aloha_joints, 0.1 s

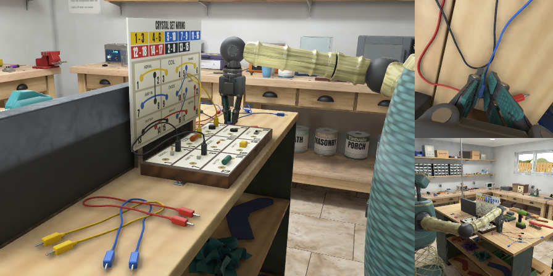R joints 97 60 91 92 -86 -98 102, 781 -435 908, 0 0 -100, -94 -34 0, 11. Torso joints 489. Base. Camera 52 684 1219, 57 -77 -27, -80 -60 2
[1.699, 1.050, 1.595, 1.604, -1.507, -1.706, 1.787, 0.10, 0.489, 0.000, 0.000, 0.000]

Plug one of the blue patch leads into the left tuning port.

[1.664, 1.054, 1.606, 1.607, -1.519, -1.684, 1.786, 0.08, 0.494, 0.000, 0.000, 0.000]
